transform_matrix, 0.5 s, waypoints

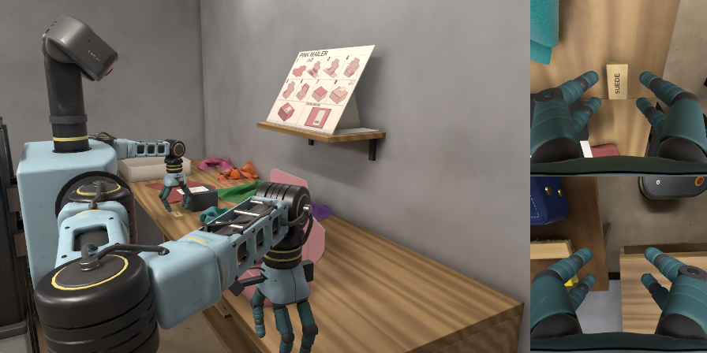R 307 -362 122, 0 0 -100, 2 100 0, 59, tips 19 -37 131, 19 38 131, -19 38 131, -19 -38 131. L 413 637 47, 0 -1 -100, -100 0 0, 46, tips 19 32 131, 19 -31 131, -19 -31 131, -19 31 131. Base. Camera 18 -870 528, 44 86 -24, 89 -46 0
right matrix: -1.000 0.017 0.003 0.307 0.017 1.000 -0.002 -0.362 -0.003 -0.002 -1.000 0.122; gripper: 0.059; thumb: 0.019 -0.037 0.131; index: 0.019 0.038 0.131; middle: -0.019 0.038 0.131; ring: -0.019 -0.038 0.131
left matrix: -0.004 -1.000 0.001 0.413 -1.000 0.004 -0.005 0.637 0.005 -0.001 -1.000 0.047; gripper: 0.046; thumb: 0.019 0.032 0.131; index: 0.019 -0.031 0.131; middle: -0.019 -0.031 0.131; ring: -0.019 0.031 0.131
base: 0.000 0.000 0.000

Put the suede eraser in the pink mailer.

right matrix: -1.000 0.017 0.003 0.307 0.017 1.000 -0.001 -0.362 -0.003 -0.001 -1.000 0.122; thumb: 0.019 -0.038 0.131; ring: -0.019 -0.037 0.131
left matrix: 0.005 -1.000 0.001 0.414 -1.000 -0.005 -0.001 0.643 0.001 -0.001 -1.000 0.015; gripper: 0.049; thumb: 0.019 0.033 0.131; index: 0.019 -0.033 0.131; middle: -0.019 -0.033 0.131; ring: -0.019 0.032 0.131
